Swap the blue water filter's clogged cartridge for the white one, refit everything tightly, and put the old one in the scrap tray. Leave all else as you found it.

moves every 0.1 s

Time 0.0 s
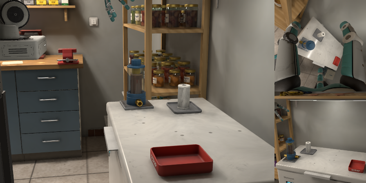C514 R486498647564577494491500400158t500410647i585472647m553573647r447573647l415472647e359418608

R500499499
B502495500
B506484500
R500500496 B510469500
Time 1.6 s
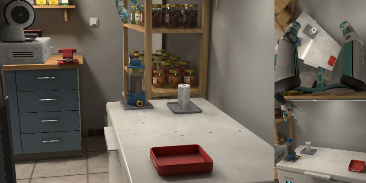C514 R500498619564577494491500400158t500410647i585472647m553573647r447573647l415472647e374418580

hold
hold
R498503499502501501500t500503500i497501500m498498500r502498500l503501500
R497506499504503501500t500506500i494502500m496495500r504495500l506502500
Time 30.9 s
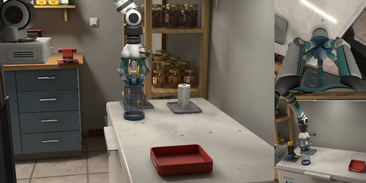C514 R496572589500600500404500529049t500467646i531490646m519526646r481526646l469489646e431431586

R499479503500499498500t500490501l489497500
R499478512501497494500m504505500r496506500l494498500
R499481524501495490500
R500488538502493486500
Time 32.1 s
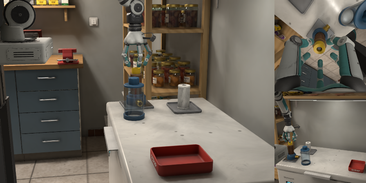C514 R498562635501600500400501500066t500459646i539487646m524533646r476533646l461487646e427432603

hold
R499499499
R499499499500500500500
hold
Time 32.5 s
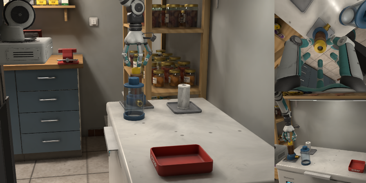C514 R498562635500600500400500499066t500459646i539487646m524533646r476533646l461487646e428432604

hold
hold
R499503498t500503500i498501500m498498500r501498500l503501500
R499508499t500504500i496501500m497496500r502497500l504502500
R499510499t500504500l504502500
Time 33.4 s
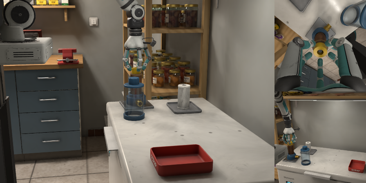C514 R498568635500600500400500499053t500466646i533489646m519527646r479529646l468489646e431434605

R499507499t500504500i496502500m497496500l504501500
R499504499t500504500m497496500r502497500l504501500
Rt500504500i496502500m497496500l504501500
Rt500504500i496501500m497496500r502497500l504502500
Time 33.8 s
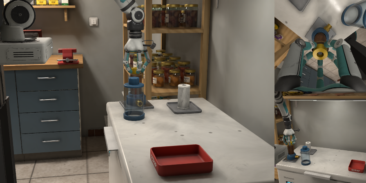C514 R498570635500600500400500499044t500471646i529491646m516523646r481526646l472491646e432435606

Rt500504500m497496500l504502500
Rt500504500i496501500m497496500r502497501l504502500
Rt500499500i501500500m500500499r502497501l505501500
Rm500500499r502497500l500499500
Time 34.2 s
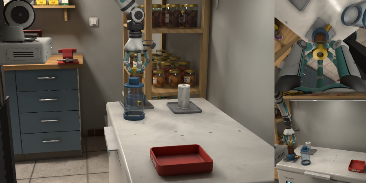C514 R498570635500600500400500499039t500473647i527491647m515521647r483523647l475492647e432435606

Rr503496500
Rr503496500l499500499
Rr503496500
Rt500503499i496501499m498497499r502497498l505502498
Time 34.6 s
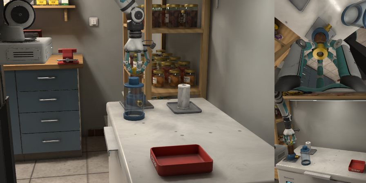C514 R498570635500600500400500499037t500471647i529491647m515521647r485520647l475492646e432435606

Rt500507498i491503497m495493497r504494496l509503497
Rt500510496i487504495m493490495r507491494l513504495
hold
Rt500506498i492503497m496494497r504494497l508502497
Rt500505498
Rl508501497
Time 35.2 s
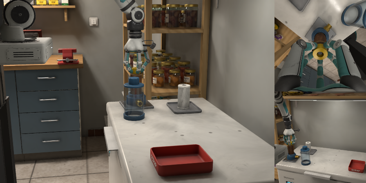C514 R498570635500600500400500499035t500473647i527491646m514520646r485520646l476493646e432435606

Rr504495497
hold
R499497499
R499488499
R500479498
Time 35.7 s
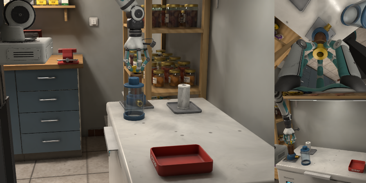C514 R498567635500600500400500499035t500473647i527491646m514520646r485520646l476493646e431435606

R504478492500501500500
R509485485500503500500
R516498477500505500500
R521512470500507501500
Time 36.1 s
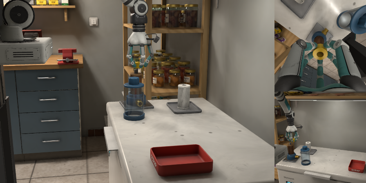C514 R503564628500600500400500504035t500473647i527491646m514520646r485520646l476493646e430433602

R526521463500509500500
R529524458500510500500
R529526457500509500500t500506497i491503496m495493496r505495497l509501496
R528528459500509499500t500507497i490503496m494492496r505494497l510502496
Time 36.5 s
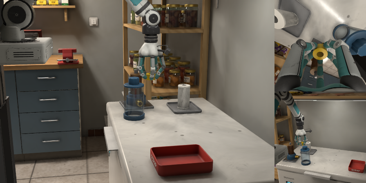C514 R516575611499600500402499518035t500473646i527491646m514520646r485520646l477493646e442441597

R526530462500509499500t500508497i489504495m494491495r506493496l512502495
R524531464500508499500m493491495r506492496
R523532466500507499500
R523532467499507499500t500508496l512502494
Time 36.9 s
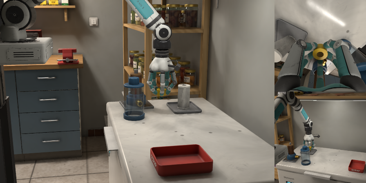C514 R527589596499600501405499530035t500473646i527492646m514520646r485520646l477493646e453453590

R522533468499507499500
R521533469500507499500
R519531472500507499500
R516529477500505499500
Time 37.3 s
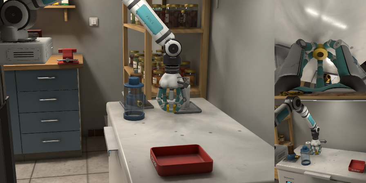C514 R536603583500600500408500540035t500473646i527492646m514520646r485520646l477493646e463468584

R509525486500503500500
R503519494
R500510498t500506498i490503496m495492496r506494497l510502496
Rt500505498i492502497m496493497r504496498l508501497
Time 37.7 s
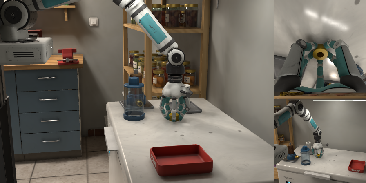C514 R538610580500600500409499541035t500473646i527492646m514520646r485520646l477493646e466476582

Rm496492496r505495497l509501496
Rm496493497
Rt500504498i494502497m497495497r503497498l507501497
R499500500500498500500t500501499i498501499m499498499r501499499l502500499
R499500500500497500500t500499500i501500500m500501500r499500500l499500500
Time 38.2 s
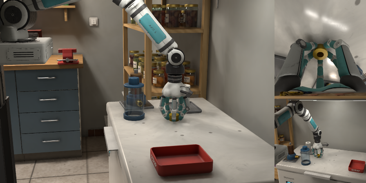C514 R538610580500600500408500540036t500472646i528491646m515521646r485520646l476493646e466476582

R499500500500497500500r499501500
R499500500500497500500t500499500m500501500l499500500
R499499500t500499500i501500500m501501500r500501500
R499495500500499499500t500497500i503499500m502502500r498503500l497499500
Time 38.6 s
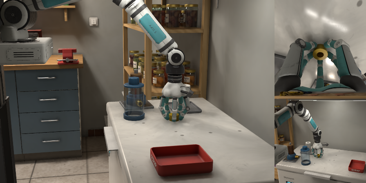C514 R538610581500600500407500537039t500471646i529491646m515522646r484521646l475493646e466476582

R499487500t500494500i507497500m505507500r495507500l492497500
R498477501500499499500t500490500i509497500m507509500r493509500l489496500
R493465506500499497500t500489500i511496500m508510500r493511500l488495500
R487457514500499493500t500488500i511496500m508510500r493511500l488495500
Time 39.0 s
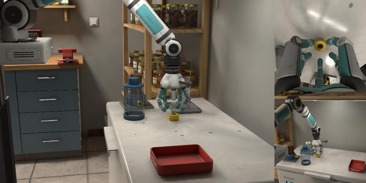C514 R537599583504600500407504535062t500460646i539487646m523531646r477531646l463488646e462467583

R482454522501498490500t500489500i512496500m507510500r493510500l488496500
R478453527501498488500t500491500m506508500r494508500l490497500
R476454528501498487500t500495500i505499500
R475455529502497487500i501500500
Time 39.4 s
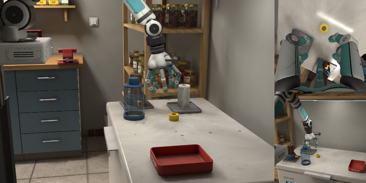C514 R528579594523597502408521533084t500450646i548485646m529540646r471540646l453485646e447445588

R474459531502497488500
R473464533503497490500
R471472537503497493500
R470479539503496496500
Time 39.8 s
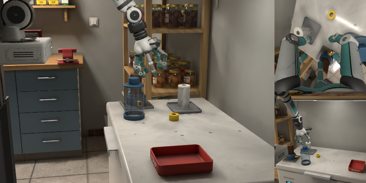C514 R516565610536593506410532529085t500449646i548485646m530540646r471541646l452485646e429431592

R469486540503496499500
R469492539503496500500
R470498538503496502500
R472501536502496503500
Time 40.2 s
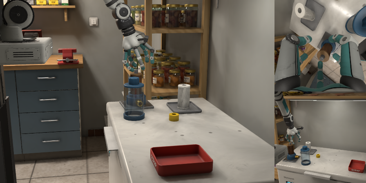C514 R503562628534593512408531525085t500449646i548485646m530540646r471541646l452485646e420426597

R478503528502497503500
R485503519501498502500
R491502509501499502500
R496500503
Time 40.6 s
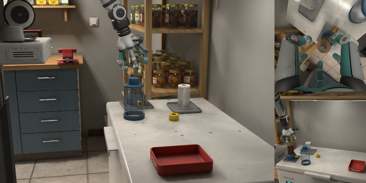C514 R498564635531594514407528523085t500449646i548485646m530540646r471541646l452485646e418426600

hold
hold
hold
R499506499t500503500i497501500m498498500r502497500l503501500
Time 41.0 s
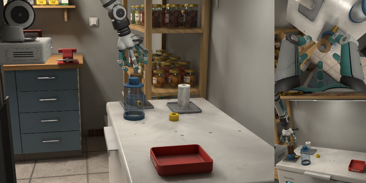C514 R498564635531594514407528523084t500449646i548485646m530540646r471541646l452485646e419426600

R499512499t500505500i495501500m497496500r503496500l504501500
R500516499l504501500
R500517499t500505500i495501500m497496500r503496500l504501500
R499519498t500505500i496502500m497496500r503496500l504501500
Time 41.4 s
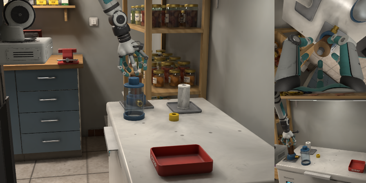C514 R498572635531594514407527523073t500455646i543486646m526536646r474536646l456486646e423429602

R499520498t500505500i496502500m497496500r503496500l504501500
R499520499t500504500i496502500m497496500r503496500l504501500
R499518499t500504500i496501500m497496500r503496500l504501500
R499515499t500504500i496501500m497496500r503496500l504501500
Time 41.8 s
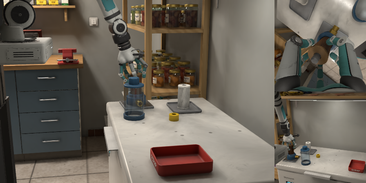C514 R498580635531594514407527523062t500461646i538488646m523531646r477532646l461487646e430434605

R499512499t500504500i496501500m497496500r503496500l504502500
R499507499t500504500i496501500m497496500r503496500l504502500
Rt500499500i496501500m497496500r503496500l504502500
Rt500499500i496501500m500501500r503496500l504501500
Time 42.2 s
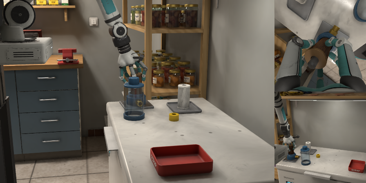C514 R498583635531594514407528523055t500462647i534489646m520528647r480527647l465489646e432436606

Ri496501500m501501500r503496500l504501500
Rt500503499i497501499m498497499r502498499l502501499
Rt500509497i491503496m493490496r506492496l509503497
Rt500513496i484506493m489484493r510487493l515505494
Rt500514495i482506492m489484492r511485492l517506493
hold
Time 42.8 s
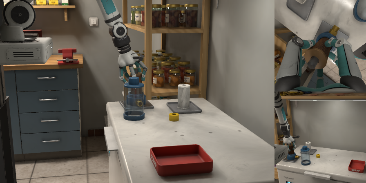C514 R498583635531594514407527523051t500464646i532490646m519527646r481526646l468489646e432436606

hold
R499488499t500512496i483505493
R499476499
R500463498
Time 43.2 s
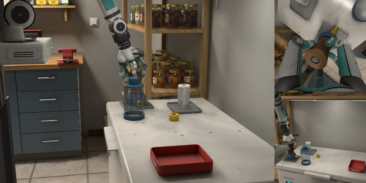C514 R498577635531594514407527523051t500464646i532490646m519527646r481526646l468490646e429433605

R500455499
R499452499
R499452499
R500453499
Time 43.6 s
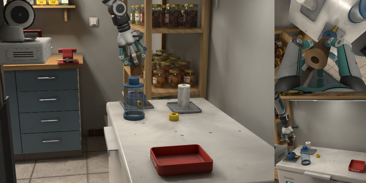C514 R498557635531594514407528523051t500464646i532490646m519527646r481526646l468490646e415425599

R500456497
R502465490500502500500
R504476480499504501500
R506488467499506501500
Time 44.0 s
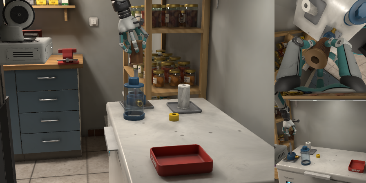C514 R499543630531594512408527527051t500464646i532490646m519527646r481526646l468490646e406421594

R509496457499508501500
R510501448499510502500
R512502443498511502500
R512502440498511501500
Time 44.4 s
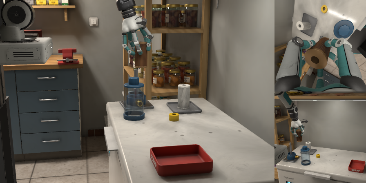C514 R504544607530595506412525540051t500464646i532490646m519527646r481526646l468490646e407421589

R512502440498511501500
R512502440499511501500
R512503440499511501500
R512505440499511501500
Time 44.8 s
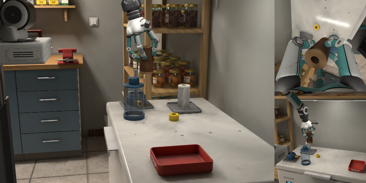C514 R510546581528596500419524553051t500464646i532490646m519527646r481526646l468490646e411422584

R512506441499511501500
R512508442499511500500
R512510442499512500500
R512511442499512500500
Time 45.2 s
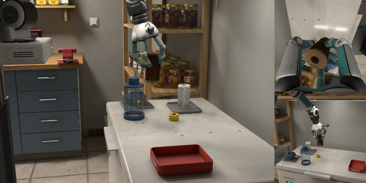C514 R515550556527596495429523566051t500464646i532490646m519527646r481526646l468490646e419426577

R512513442499511500500
R511515443499510500500
R511516444499511499500
R512517444499511499500
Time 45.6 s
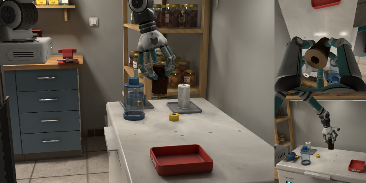C514 R521557531526596491441523577051t500464646i532490646m519527646r481526646l468490646e429432567

R512519445499510499500
R512521445500510499500
R511521446500510499500
R511521446500510499500
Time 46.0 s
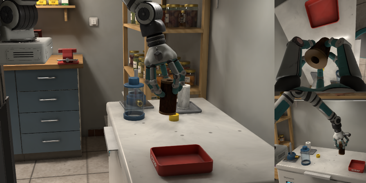C514 R526567507525596488453523585051t500464646i532490646m519527646r481526646l468490646e438443555

R511521447500510499500
R511521447499510498500
R511521449499510498500
R510522455500509498500
